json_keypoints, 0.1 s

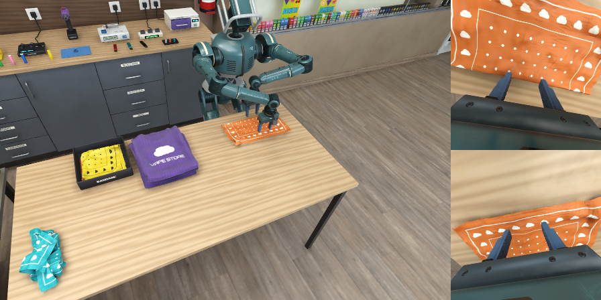R 475 2 65, -10 -1 -99, 1 -100 1, 62. L 322 3 64, 11 -1 -99, 0 -100 1, 57. Base. Camera 1435 -766 1102, -61 33 -72, 42 90 6
{"right": {"points": [486.8, 3.4, 184.8, 474.3, 43.4, 65.0, 474.9, -39.0, 65.8]}, "left": {"points": [309.2, 3.6, 183.0, 322.5, -35.8, 64.0, 322.4, 41.4, 63.4]}, "base": [0.0, 0.0, 0.000]}

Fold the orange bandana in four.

{"right": {"points": [485.3, 2.8, 181.8, 472.8, 42.7, 62.0, 473.4, -39.6, 62.8]}, "left": {"points": [309.5, 3.2, 180.6, 322.8, -36.2, 61.6, 322.7, 40.9, 61.0]}, "base": [0.0, -0.1, 0.000]}
